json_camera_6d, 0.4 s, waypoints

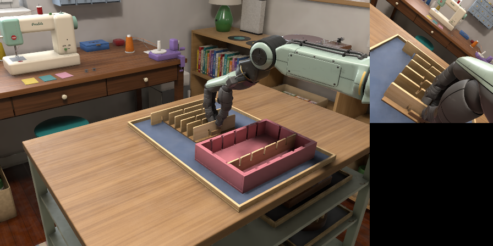R 91 -12 965, -6 86 50, -59 -44 68, 0, tips 19 47 149, 30 66 150, 8 66 149, -14 49 79. Base. Camera 1330, 2 -90 -44
{"arm": {"position": [0.091, -0.012, 0.965], "rotation": [-0.805, 0.252, -0.537, -0.590, -0.437, 0.679], "gripper": 0.000, "thumb": [0.019, 0.047, 0.149], "index": [0.030, 0.066, 0.150], "middle": [0.008, 0.066, 0.149], "ring": [-0.014, 0.049, 0.079]}, "base": [0.000, 0.000, 0.000]}

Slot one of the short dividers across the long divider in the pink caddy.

{"arm": {"position": [0.091, -0.018, 0.961], "rotation": [-0.804, 0.251, -0.538, -0.591, -0.433, 0.681], "gripper": 0.000, "thumb": [0.023, 0.078, 0.135], "index": [0.027, 0.051, 0.144], "middle": [0.007, 0.053, 0.142], "ring": [-0.014, 0.049, 0.073]}, "base": [0.000, 0.000, -0.001]}
